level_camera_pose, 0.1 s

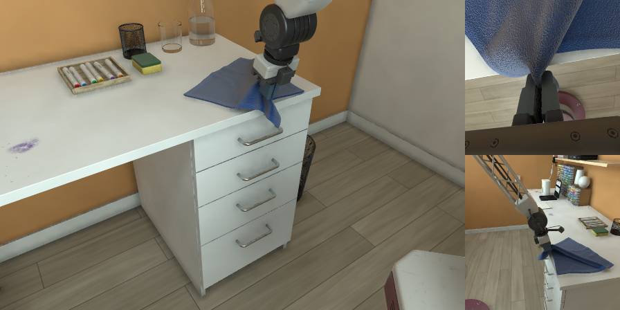R 93 412 831, -14 96 24, 84 -1 55, 4. Camera 1210, 0 59 80, 100 -1 0
R523603458486596524584499555004

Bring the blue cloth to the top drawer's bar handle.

R524603456477590537583498555000
